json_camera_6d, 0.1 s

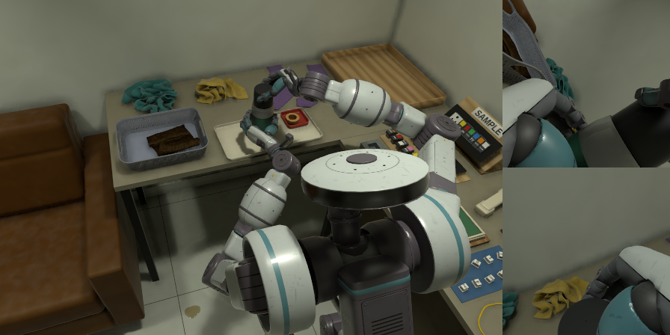R 46 -286 1449, -76 33 56, 18 -71 68, 64, tips 22 16 153, 30 99 154, 5 102 155. L 43 -201 1516, 14 -73 67, 99 12 -7, 77, tips 25 -10 153, 30 -108 155, 6 -108 154. Base. Camera 1890, 2 -68 -73
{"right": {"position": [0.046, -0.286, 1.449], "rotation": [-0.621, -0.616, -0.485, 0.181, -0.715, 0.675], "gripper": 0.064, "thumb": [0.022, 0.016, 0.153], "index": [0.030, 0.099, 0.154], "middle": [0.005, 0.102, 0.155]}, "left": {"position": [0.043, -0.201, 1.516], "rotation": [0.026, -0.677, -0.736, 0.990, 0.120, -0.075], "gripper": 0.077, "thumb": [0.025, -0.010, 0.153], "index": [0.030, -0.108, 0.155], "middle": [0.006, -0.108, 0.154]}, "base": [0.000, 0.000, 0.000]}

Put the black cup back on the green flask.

{"right": {"position": [0.045, -0.287, 1.447], "rotation": [-0.618, -0.614, -0.490, 0.179, -0.717, 0.673], "gripper": 0.049, "thumb": [0.026, 0.060, 0.142], "index": [0.029, 0.070, 0.148], "middle": [0.006, 0.085, 0.151]}, "left": {"position": [0.044, -0.201, 1.519], "rotation": [0.037, -0.678, -0.734, 0.989, 0.128, -0.068], "gripper": 0.062, "thumb": [0.023, -0.052, 0.145], "index": [0.029, -0.081, 0.152], "middle": [0.007, -0.093, 0.152]}, "base": [0.000, 0.000, 0.000]}
